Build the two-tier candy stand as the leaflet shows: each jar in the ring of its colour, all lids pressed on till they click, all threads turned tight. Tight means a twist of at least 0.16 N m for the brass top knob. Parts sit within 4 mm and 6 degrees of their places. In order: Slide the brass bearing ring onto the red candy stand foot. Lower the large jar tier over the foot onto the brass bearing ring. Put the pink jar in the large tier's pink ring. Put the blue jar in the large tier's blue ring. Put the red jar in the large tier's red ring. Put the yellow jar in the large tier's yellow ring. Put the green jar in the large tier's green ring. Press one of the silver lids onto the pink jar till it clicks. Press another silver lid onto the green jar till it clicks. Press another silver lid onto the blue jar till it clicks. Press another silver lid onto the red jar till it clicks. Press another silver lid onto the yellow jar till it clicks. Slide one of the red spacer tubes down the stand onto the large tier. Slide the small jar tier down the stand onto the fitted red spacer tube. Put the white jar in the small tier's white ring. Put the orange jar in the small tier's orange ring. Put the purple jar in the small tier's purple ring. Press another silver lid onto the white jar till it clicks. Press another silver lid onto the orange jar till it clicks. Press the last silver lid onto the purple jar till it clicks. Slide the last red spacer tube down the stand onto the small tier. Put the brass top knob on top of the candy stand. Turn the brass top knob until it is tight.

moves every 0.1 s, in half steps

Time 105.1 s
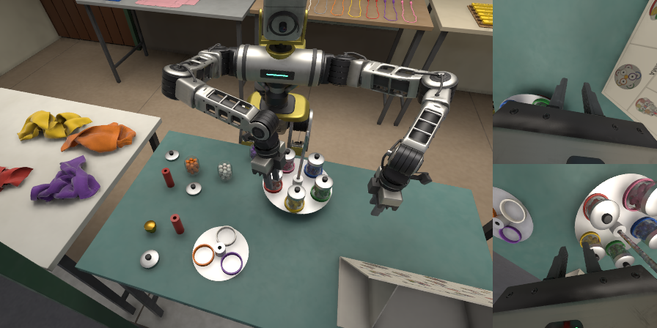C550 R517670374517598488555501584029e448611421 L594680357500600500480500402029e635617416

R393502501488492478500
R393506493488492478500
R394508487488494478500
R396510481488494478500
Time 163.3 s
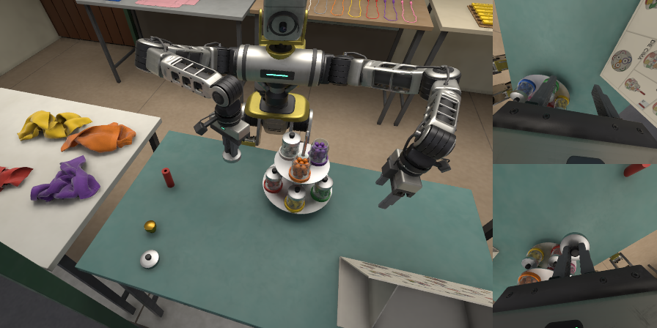C550 R491651389500600500426499567016e433599435 L593662357483599504480501402068e637614418

R591442484e577468468
R597454486e584474468
R601468486e590482470
R605478484e596488471
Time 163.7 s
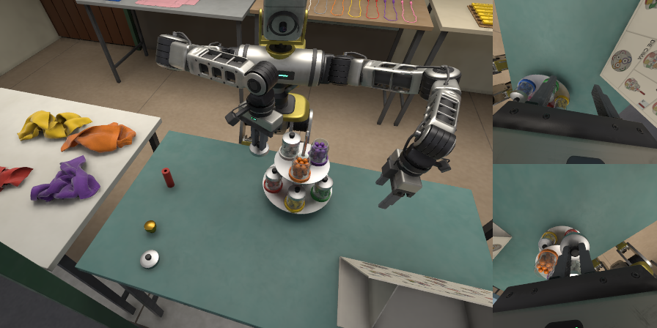C550 R512642386499600501426499567016e451593428 L593662357483599504480501402068e637614418

R608490483
R605500484
R597506486
R584508487
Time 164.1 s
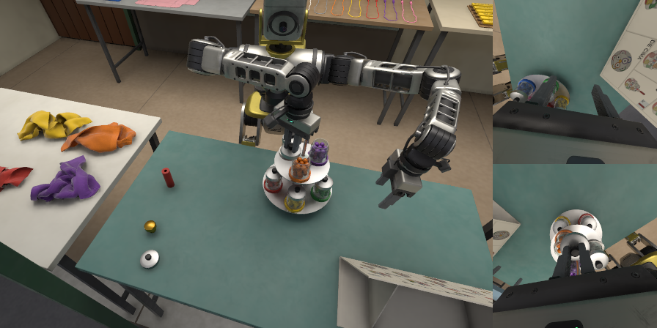C550 R534642383499600501426499567016e472594423 L593662357483599504480501402068e637614418

R559510490
R535512494
R515508495
hold
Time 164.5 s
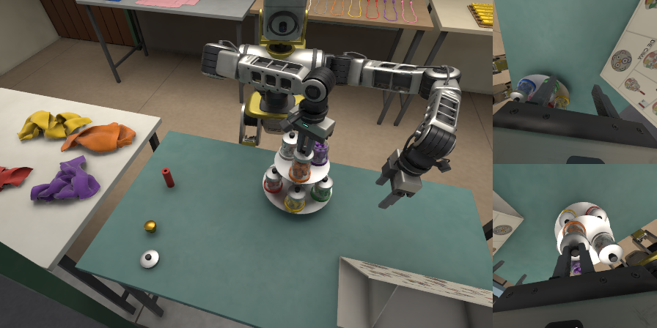C550 R541643381500600500426500567016e482596422 L593662357483599504480501402068e637614418

hold
hold
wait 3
R500512500
R500524500
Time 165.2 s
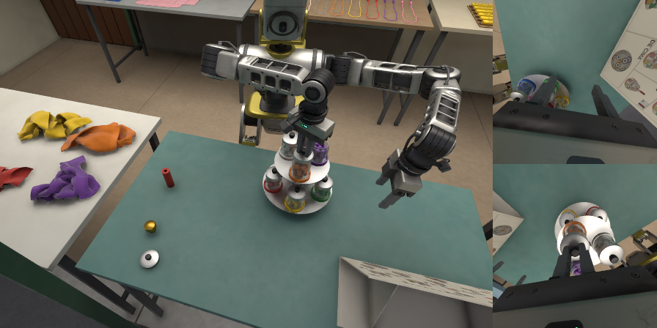C550 R541645381500600500426500567016e481597422 L593662357483599504480501402068e637614418

R499528502
R499526502
R500524500
R500522500
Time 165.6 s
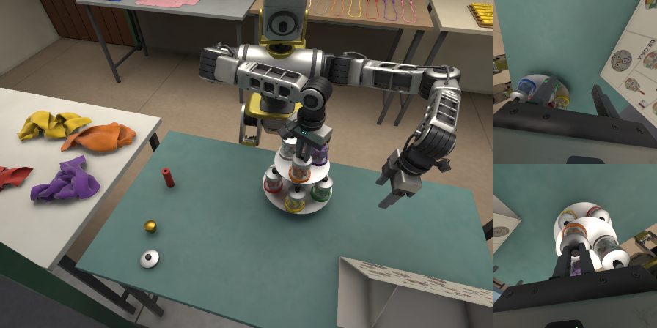C550 R540650381500600500426500567016e480599421 L593662357483599504480501402068e637614418

R502526501
R502530504
R501530503
R502526504
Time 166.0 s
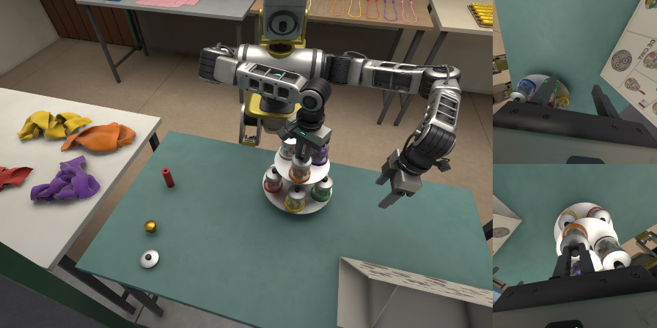C550 R540650381500600499426501567016e480599420 L593662357483599504480501402068e637614418

R502516504
R502504504
R502500504
hold
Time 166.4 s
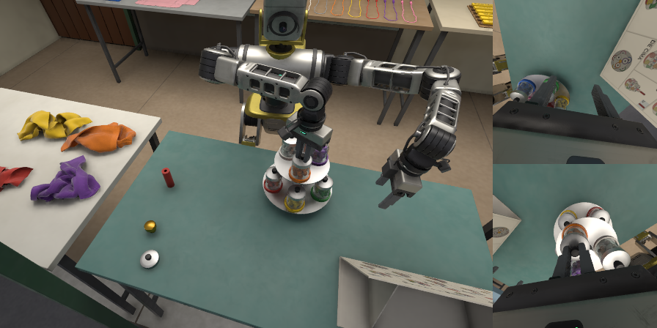C550 R540650381500600500426500567016e480599420 L593662357483599504480501402068e637614418

hold
hold
R500502500500500500513
hold
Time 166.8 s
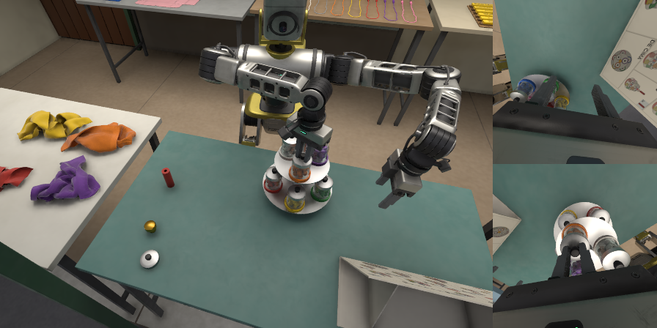C550 R540650381500600500426500567028e480599420 L593662357483599504480501402068e637614418

hold
hold
R500500500
R500486500
R496468500500498500500
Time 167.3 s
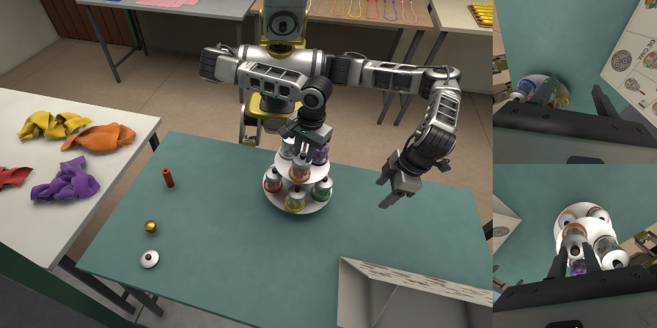C550 R540648381500600500426500567029e480599421 L593662357483599504480501402068e637614418

R476458489497496501500e492476512
R450462478495496504500e476476511
R424474466494494506500
R408486458493492507500
